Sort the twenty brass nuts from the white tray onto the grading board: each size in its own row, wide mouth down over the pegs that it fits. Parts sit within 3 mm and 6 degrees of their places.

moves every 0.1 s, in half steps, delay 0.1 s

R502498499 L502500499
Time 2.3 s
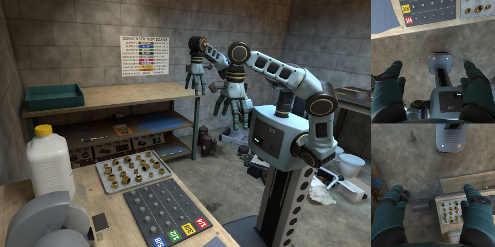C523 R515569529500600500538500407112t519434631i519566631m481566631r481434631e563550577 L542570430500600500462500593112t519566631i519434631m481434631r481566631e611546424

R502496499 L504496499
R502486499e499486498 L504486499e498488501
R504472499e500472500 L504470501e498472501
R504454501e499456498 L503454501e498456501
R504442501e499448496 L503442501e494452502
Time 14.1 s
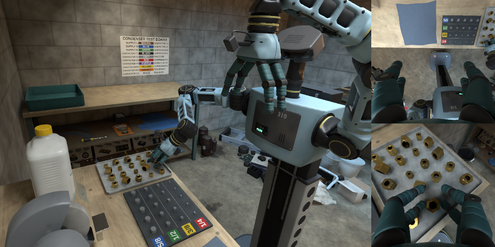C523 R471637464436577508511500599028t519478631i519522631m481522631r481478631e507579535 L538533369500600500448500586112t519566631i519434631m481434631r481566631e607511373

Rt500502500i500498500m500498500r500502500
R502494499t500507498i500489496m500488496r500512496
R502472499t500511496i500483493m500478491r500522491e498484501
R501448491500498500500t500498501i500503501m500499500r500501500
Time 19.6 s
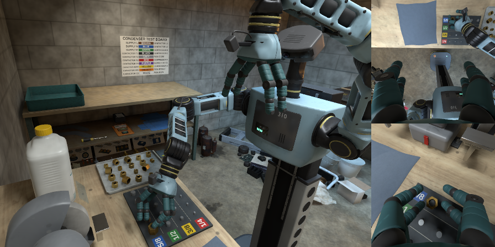C523 R481629377469577444413500549036t519474631i519526631m481525631r481475630e500579487 L538534369500600500449500586112t519566631i519434631m481434631r481566631e608511373

R496494640500504500500e486488628
R497500644500504500500e497488631
R499500641502504499500
R500500639502504499500
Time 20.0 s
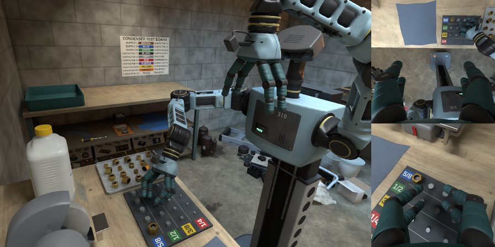C523 R480628401467576444414500551036t519474631i519526631m481526631r481474631e499577511 L538533369500600500449500586112t519566631i519434631m481434631r481566631e607511373

R498502639502504499500
R498502639502504499500
R499502641502506499500
R499502641
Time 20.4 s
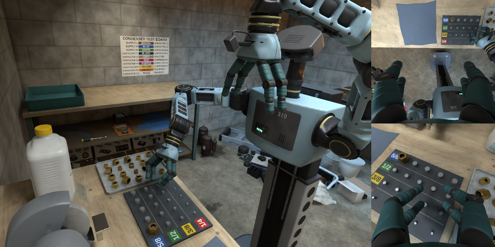C523 R479628425466576445415500553036t519474631i519526631m481526631r481474631e506575534 L538533369500600500448500586112t519566631i519434631m481434631r481566631e607511373

R499506635502504499500
R500522611501504497500
R501534582
R502532546
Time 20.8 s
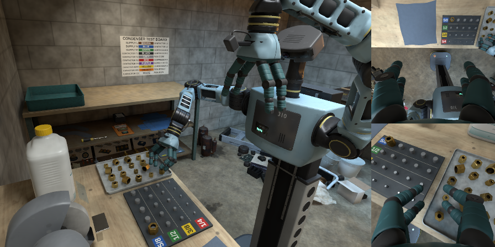C523 R479630447464576446417500555036t519474631i519526631m481526631r481474631e518574550 L538533370500600500448500586112t519566631i519434631m481434631r481566631e607511373

hold
R501506504
hold
hold
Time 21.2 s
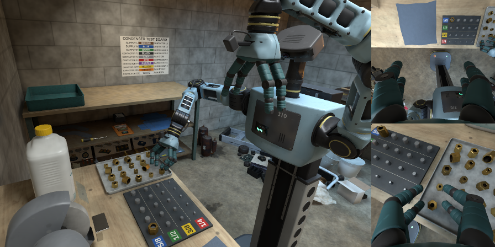C523 R479633451465577446417501556036t519474631i519526631m481526631r481474631e520574552 L538534369500600500448500586112t519566631i519434631m481434631r481566631e607511373

hold
hold
R504498499
hold
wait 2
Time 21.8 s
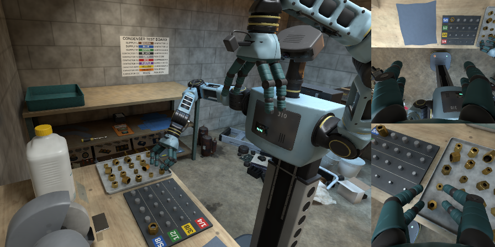C523 R479633451465577447417501556036t519474631i519526631m481526631r481474631e520574552 L538533369500600500449500586112t519566631i519434631m481434631r481566631e607511373

R504516499t500505500i500495500m500495500r500504500
R506532498i500490500
R506532498i500495500r500504500
Rt500505500i500495500m500495500r500504500
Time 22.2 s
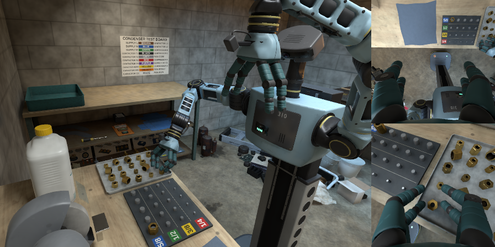C523 R479637450465577447417501556025t519479631i519520631m481522631r481478631e519575551 L538533369500600500449500586112t519566631i519434631m481434631r481566631e607511373

Rt500505500i500497500m500495500r500504500
Rr500504500
Rt500501500i500499500m500499500r500501500
R503494497t500504499i500493498m500493498r500507498
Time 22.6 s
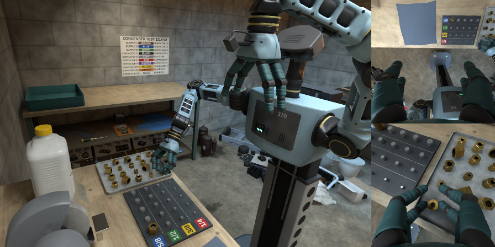C523 R479638451465577447417501556018t519483631i519517631m481518631r481481631e519575551 L538533369500600500449500586112t519566631i519434631m481434631r481566631e607511373

R503472495t500508497i500486495m500486495r500514495
R506448486t500511496i500483494m500482493r500517494
R519442454501498502500t500498501i500504501m500500501r500501500
R534452416500496500500r500501501e447500439
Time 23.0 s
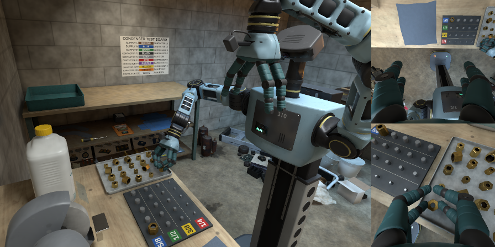C523 R480631448465577446417501556000t519491628i519506627m481516631r481483630e518574550 L538533370500600500448500586112t519566631i519434631m481434631r481566631e607511373

R543472386500496500500t500493503i500511504e428502412
R546486372500496500500
R547496370501494502500m500498499r500503500
R549498371
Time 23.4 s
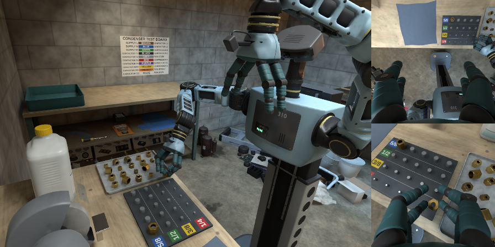C523 R487628427466577446415500553016t519484631i519516631m481518632r481482632e506576533 L538534369500600500448500586112t519566631i519434631m481434631r481566631e607511373

R552496372498494501500m500497499
R552496372498494501500m500497499r500503499e467510364
R551498370498494501500e478506364
R547500372498494501500m500496498
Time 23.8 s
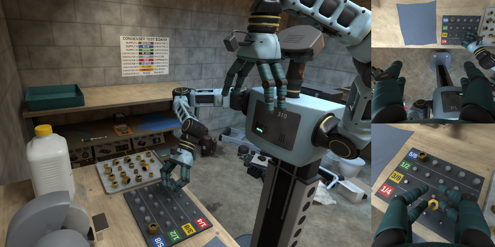C523 R494628407468577445414500551016t519484631i519516631m481518632r481482632e500577516 L538533369500600500449500586112t519566631i519434631m481434631r481566631e607511373

R543506386r500503499
R537514406498496501500r500504499
R527522439
R515524468m500496499
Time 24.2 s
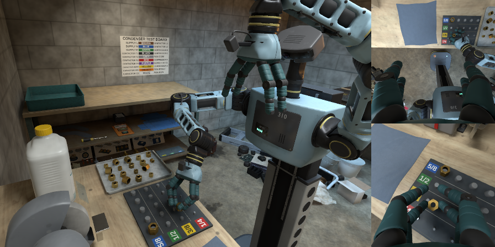C523 R502630387469577444413500549016t519484631i519516631m481518631r481482632e499580491 L538534369500600500449500586112t519566631i519434631m481434631r481566631e607511373

R505518490r500504498
Rr500505498
Rm500495499
hold
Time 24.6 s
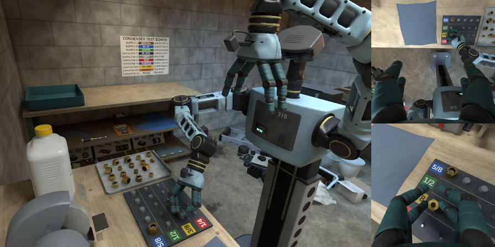C523 R502633385469577444412500548016t519484631i519516631m481518631r481483631e500581490 L538533369500600500449500586112t519566631i519434631m481434631r481566631e607511373

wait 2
Rm500494498
hold
R501498504r500505498
hold
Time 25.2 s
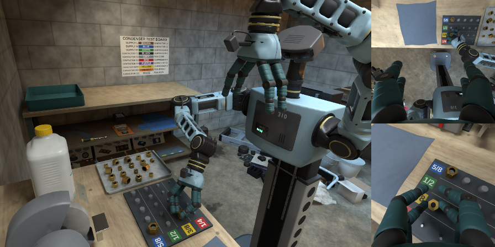C523 R502633385469577444412500548016t519484631i519516631m481517631r481483631e500581490 L538534369500600500448500586112t519566631i519434631m481434631r481566631e607511373

Rm500494498
hold
Rm500493498r500506498
hold
R503500501500498500500
R502502499
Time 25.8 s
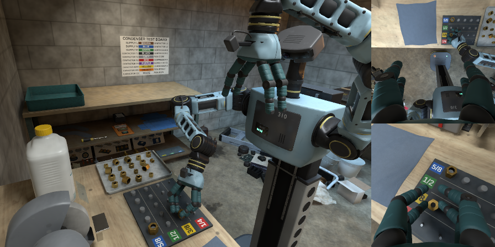C523 R502633386469577444412500548016t519484631i519516631m481517631r481483631e500581490 L538534369500600500449500586112t519566631i519434631m481434631r481566631e607511373

R502506499
R502510499500498500500
R503512501r500507498
R503512501
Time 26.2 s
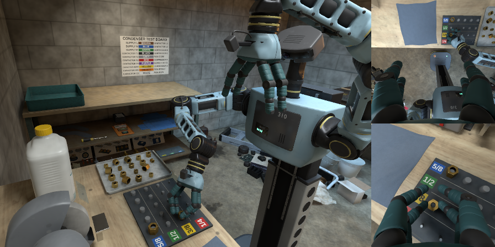C523 R502634385470577443412500547016t519484631i519516631m481517631r481483631e500581490 L538534369500600500448500586112t519566631i519434631m481434631r481566631e607511373

R503512501
R503512501m500493498
hold
Rm500492498
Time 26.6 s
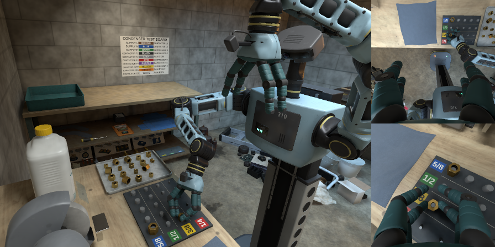C523 R502636385470577443412500547016t519484631i519516631m481517631r481483631e500583490 L538533369500600500449500586112t519566631i519434631m481434631r481566631e607511373

hold
Rr500507498
R501500502m500492498
Rt500493500i500507500m500499499r500500499
R501498502t500492500i500508500m500501499r500499499
R501490502m500503499r500498499
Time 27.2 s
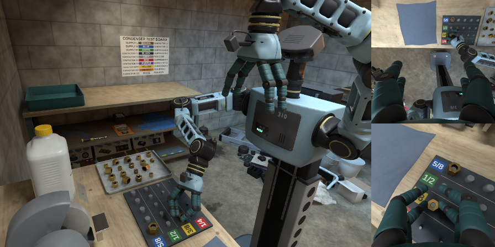C523 R502636385470577443412500547025t519479631i519520631m481518631r481482631e500583490 L538533369500600500449500586112t519566631i519434631m481434631r481566631e607511373

R498464507m500503499r500497500
R491442519500496500500m500504499r500497500
R471448555502490499500m500504500r500496500
R449470590506486498500m500504501r500496501
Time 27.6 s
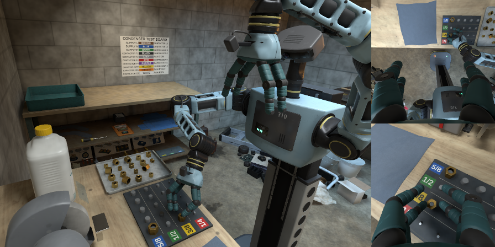C523 R501629388471577443411500545032t519476631i519524631m481521630r481479631e499579494 L538534369500600500449500586112t519566631i519434631m481434631r481566631e607511373

R433490613505482496500
R429498621505480496500
R430500623505480496500
R430500623508480498500e526480614
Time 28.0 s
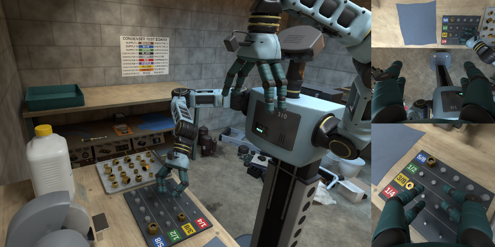C523 R489628408479579442406501535032t519476631i519524631m481524631r481476631e500577516 L538533369500600500449500586112t519566631i519434631m481434631r481566631e607511373

R431498620508480498500e531478604
R431500620508480498500
R431502620506480498500
R434508615506480498500
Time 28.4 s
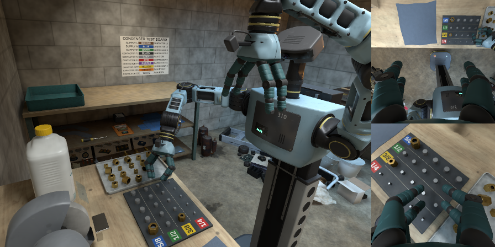C523 R477628429487581443403500523032t519476631i519524631m481524631r481476631e506574533 L538533369500600500449500586112t519566631i519434631m481434631r481566631e607512373

R446524595506484498500
R464538566
R482534535504494501500
R494518514503498501500
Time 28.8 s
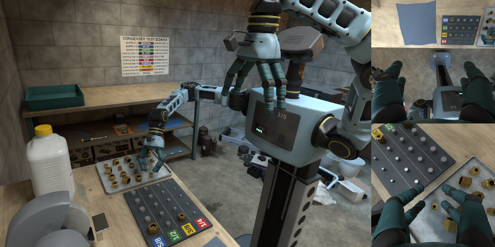C523 R470633442492583444401501516032t519476631i519524631m481524631r481476631e509575539 L538533370500600500449500586112t519566631i519434631m481434631r481566631e607512373

hold
hold
hold
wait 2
R503498497
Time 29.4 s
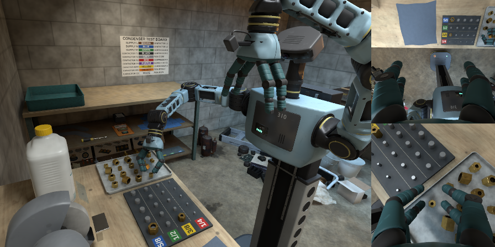C523 R469634443492583445401500515032t519476631i519524631m481524631r481476631e510575540 L538533370500600500449500586112t519566631i519434631m481434631r481566631e607512373

hold
hold
hold
R506516500488496502500t500505500i500493500m500495500r500506500
R506530500478492503500i500489500
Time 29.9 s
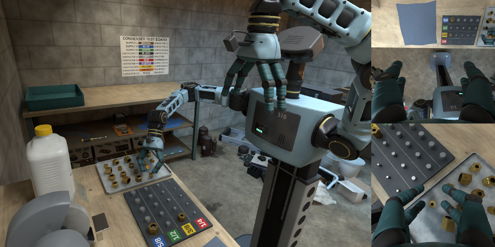C523 R469634443492583445401500515032t519476631i519524631m481524631r481476631e510576540 L538533369500600500449500586112t519566631i519434631m481434631r481566631e607512373

R507528502480494502500t500505500i500493500m500495500
Rt500505500i500495500m500495500r500506500
R503502501t500505500i500497500m500495500r500506500
Rt500501500i500499500m500499500r500502500
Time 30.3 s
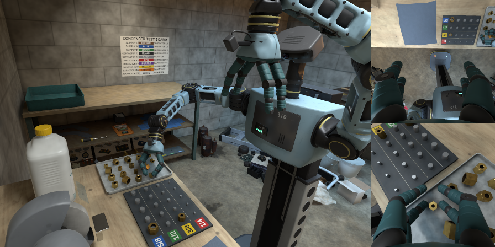C523 R470638443493577436401501512017t519483631i519516631m481518631r481483631e512577542 L538533370500600500448500586112t519566631i519434631m481434631r481566631e607512373

Rt500507497i500489496m500490496r500510496
R504494499t500512495i500481492m500482492r500519492
R505472496t500514494i500478490m500478490r500522490
R512448490t500509496i500485493m500480491r500520491
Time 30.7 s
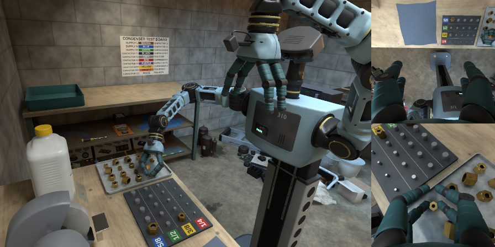C523 R470638443493577436401501512000t519491628i519505627m481515630r481487631e512577542 L538533369500600500448500586112t519566631i519434631m481434631r481566631e607512373

R534442462500508500500t500495503i500510504m500499501r500499501
R559452433500514500500t500494503i500511504
R580472408500520500500e469488455
R588486399500520500500m500497500e463498436
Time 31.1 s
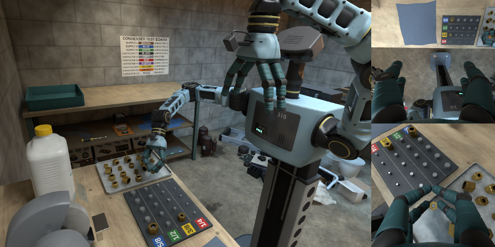C523 R476629436489577437402501517006t519488630i519510630m481516631r481485632e509575539 L538533370500600500449500586112t519566631i519434631m481434631r481566631e607512373

R591494396498522501500i500502501e459502425
R593498397498522501500r500502499
R593498397498522501500m500496499r500503499
R593496397498522501500
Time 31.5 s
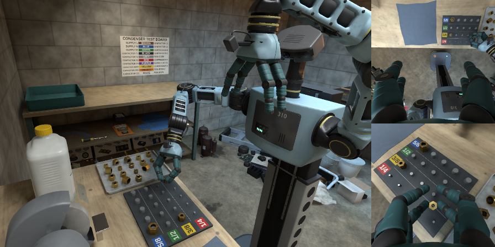C523 R491629418481577439405500530011t519486631i519514631m481515632r481484632e502576525 L538534369500600500448500586112t519566631i519434631m481434631r481566631e607511373

R593496397498524501500
R591500398500524500500r500504499
R580506409500520500500m500496499r500504498
R567514426500516500500r500505498e505516389
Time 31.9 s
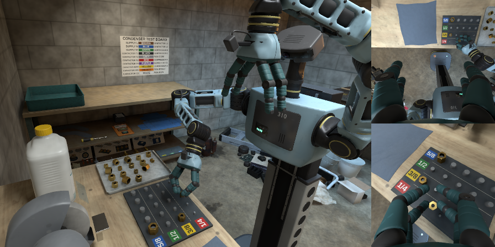C523 R506629400473577442410500543011t519486631i519514631m481515632r481484632e499580501 L538533369500600500449500586112t519566631i519434631m481434631r481566631e607511373

R544524454498510501500
R523526480m500495498
R508520498
Rr500505498
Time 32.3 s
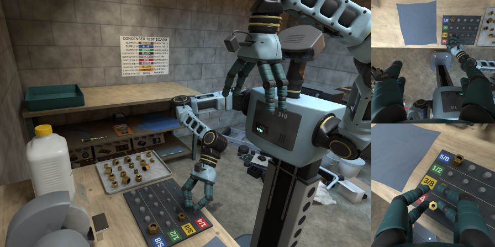C523 R513632391469577444412500548011t519486631i519514631m481515632r481485631e500583492 L538534369500600500449500586112t519566631i519434631m481434631r481566631e607511373

hold
Rm500495498r500506498
hold
hold
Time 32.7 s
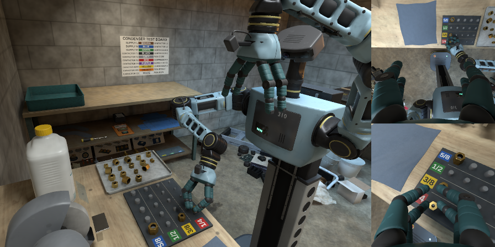C523 R513633392469577443412500548011t519486631i519514631m481515632r481485631e500583493 L538533369500600500449500586112t519566631i519434631m481434631r481566631e607511373

Rm500494498r500506498
Rr500507498
R501498502
Rm500494497
R501498502
Rm500493497r500507498
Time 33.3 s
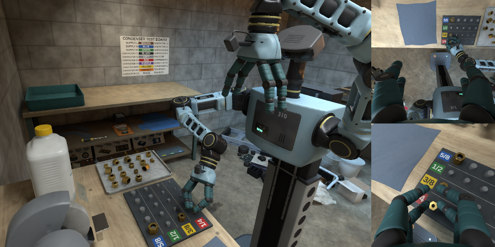C523 R513633392470577443412500548011t519486631i519514631m481515631r481485631e500583493 L538534369500600500449500586112t519566631i519434631m481434631r481566631e607511373

hold
hold
R501500502t500499500i500502500m500495498r500506498
R500504500500502500500
R499506498
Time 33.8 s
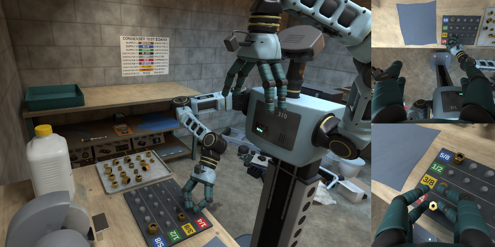C523 R513633392470577443412500548012t519486631i519514631m481515631r481485631e500583493 L538534369500600500449500586112t519566631i519434631m481434631r481566631e607511373

R502510499
R502510499
R503512501r500505498
R503512501
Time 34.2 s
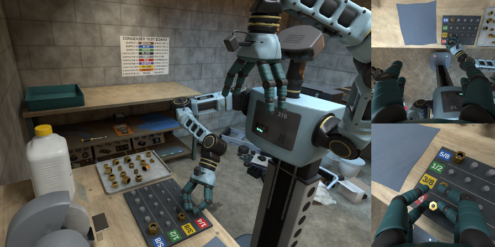C523 R513635391469577444413500548014t519485631i519515631m481515631r481485631e500584492 L538534369500600500448500586112t519566631i519434631m481434631r481566631e607511373

R503510501
hold
Rm500495499
Rr500505498
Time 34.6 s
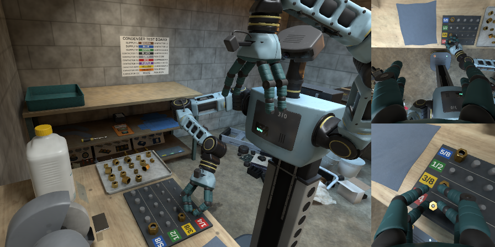C523 R513637391469577444413500548014t519485631i519515631m481515631r481485631e500585492 L538534369500600500449500586112t519566631i519434631m481434631r481566631e607511373

hold
hold
R501498502t500498500i500502500m500498499r500502498
R501492502t500492500i500507500m500504499r500496498
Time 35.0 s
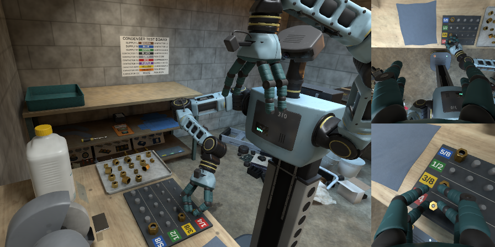C523 R513637391469577444413500548014t519485631i519515631m481515631r481485631e500585492 L538533369500600500448500586112t519566631i519434631m481434631r481566631e607511373

R497466505500502500500t500493500m500505499r500494498
R488442514500504500500m500506499r500494499
R460446540500510500500m500505500r500495501
R431466568500518500500
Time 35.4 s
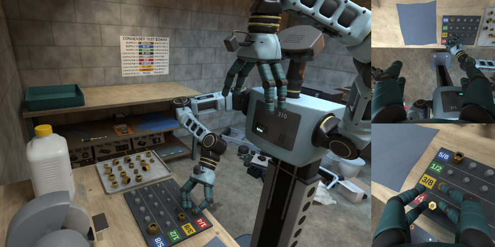C523 R511631393468577444413500550028t519478631i519522631m481520630r481480629e499581495 L538534369500600500449500586112t519566631i519434631m481434631r481566631e607511373

R410486587500524500500m500502501r500498502
R402496594500526500500r500499501
R400500595502526499500
R400500595503526501500e512484584
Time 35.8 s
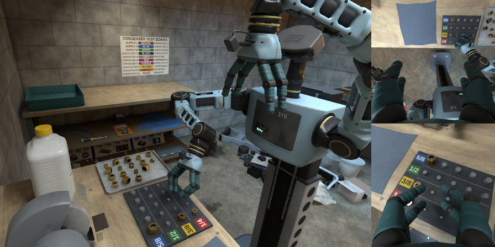C523 R496628407461577449421501561028t519478631i519522631m481522631r481478631e499580512 L538533369500600500449500586112t519566631i519434631m481434631r481566631e607511373

R400500595501526502500
R402500594501526502500
R402500594500528500500
R402500594500528500500
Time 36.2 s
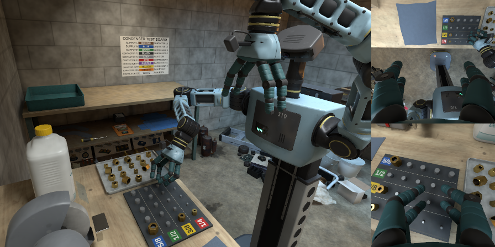C523 R478628424454577455431501572028t519478631i519522631m481523631r481477631e503577526 L538533369500600500448500586112t519566631i519434631m481434631r481566631e607511373

R402500594500526500500
R404500593503526501500
R406502588503524501500
R417508581503522501500
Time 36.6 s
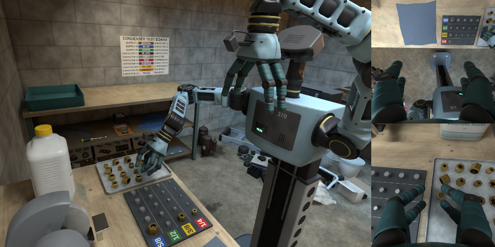C523 R461628440448577463443501582028t519478631i519522631m481523631r481477631e507577535 L538533369500600500448500586112t519566631i519434631m481434631r481566631e607511373

R442522556501516502500
R470534532501510502500
R491530511
hold
